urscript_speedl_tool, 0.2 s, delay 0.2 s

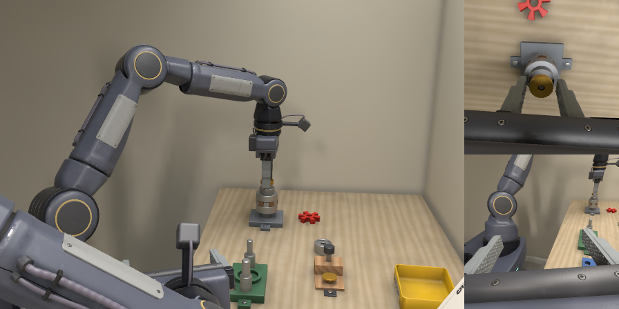R -83 356 670, -22 12 97, 97 -2 23, 110. L 86 450 1282, 0 100 0, -16 0 -99, 40. Base. Camera 560, 0 29 96, 100 0 0

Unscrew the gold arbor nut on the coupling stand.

speedl(in_tool([0.000, 0.000, 0.000, 0.00, 0.00, 0.00]), a=5) # right
rq_move(0) # right
speedl(in_tool([-0.002, 0.000, 0.000, 0.00, -0.01, 2.05]), a=5) # left
rq_move(162) # left
set_base([0.000, 0.000, 0.00])
